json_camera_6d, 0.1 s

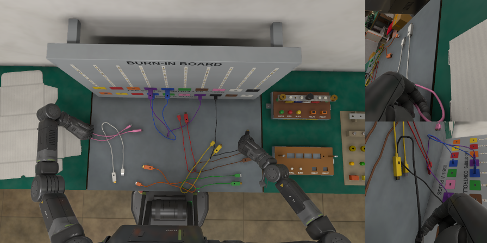R 283 74 1191, 14 -57 81, -98 -22 2, 6, tips 15 31 124, 16 58 126, 7 46 62, -10 43 56, -22 42 51. L -440 39 1273, 26 -9 96, -63 -77 10, 0, tips 16 -42 107, 19 -51 108, 7 -45 63, -10 -43 56, -22 -42 51. Base. Camera 1275, 1 -13 -99
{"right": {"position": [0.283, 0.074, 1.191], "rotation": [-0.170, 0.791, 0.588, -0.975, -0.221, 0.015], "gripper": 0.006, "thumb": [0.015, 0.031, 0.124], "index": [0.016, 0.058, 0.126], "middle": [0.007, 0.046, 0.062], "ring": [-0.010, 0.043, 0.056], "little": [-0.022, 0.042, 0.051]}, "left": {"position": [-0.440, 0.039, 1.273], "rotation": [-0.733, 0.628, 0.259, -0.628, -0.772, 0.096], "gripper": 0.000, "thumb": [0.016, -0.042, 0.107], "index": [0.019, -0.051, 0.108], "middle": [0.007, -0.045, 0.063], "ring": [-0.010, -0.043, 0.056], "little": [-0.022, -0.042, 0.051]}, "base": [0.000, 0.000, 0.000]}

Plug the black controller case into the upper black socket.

{"right": {"position": [0.316, 0.064, 1.167], "rotation": [-0.153, 0.863, 0.482, -0.984, -0.179, 0.009], "gripper": 0.000, "thumb": [0.017, 0.046, 0.120], "index": [0.019, 0.042, 0.119], "middle": [0.007, 0.046, 0.062], "ring": [-0.010, 0.043, 0.056], "little": [-0.022, 0.042, 0.051]}, "left": {"position": [-0.440, 0.039, 1.273], "rotation": [-0.733, 0.628, 0.260, -0.628, -0.772, 0.095], "gripper": 0.000, "thumb": [0.020, -0.055, 0.098], "index": [0.023, -0.038, 0.099], "middle": [0.007, -0.045, 0.063], "ring": [-0.010, -0.043, 0.056], "little": [-0.021, -0.041, 0.052]}, "base": [0.000, 0.000, 0.000]}
